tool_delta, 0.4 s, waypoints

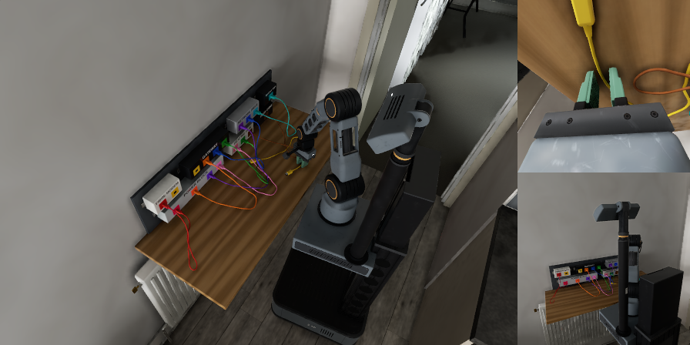R 205 1185 1076, -1 100 -1, -65 0 76, 20. Base. Camera 2099, 0 76 65, 100 0 0

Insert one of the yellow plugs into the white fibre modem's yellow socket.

R515500459500513502509 B500500500
